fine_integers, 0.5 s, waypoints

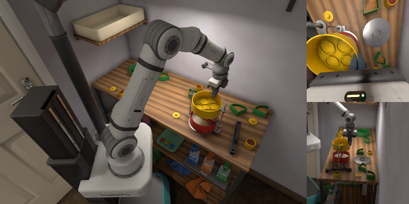R 512 309 171, 0 1 -100, 69 72 1, 3. Base. Camera 236 -379 810, -5 72 -70, 100 0 -7
51178,30902,17095,-11755,-29105,-118,304,0,0,0

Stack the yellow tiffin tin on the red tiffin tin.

51178,30902,11295,-11852,-29026,-136,0,2,2,0
